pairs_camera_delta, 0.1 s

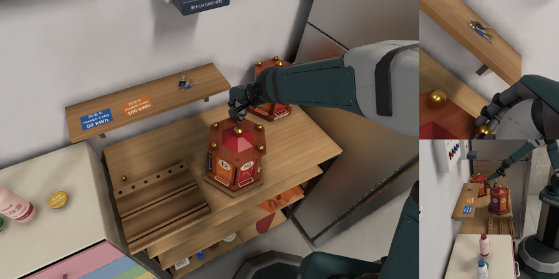R 85 -72 723, 2 60 80, -33 -75 57, 9, tips 15 34 124, 24 56 125, 6 59 125. Base. Camera 730, -1 -60 -80

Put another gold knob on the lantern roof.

position x=+0 y=+2 z=+2 grip=-9 thumb thumb_x=+2 thumb_y=+14 thumb_z=-4 index index_x=-2 index_y=-7 index_z=-3 middle middle_x=+0 middle_y=-6 middle_z=-3 | base forward=+0 left=+0 turn_left=+0.0
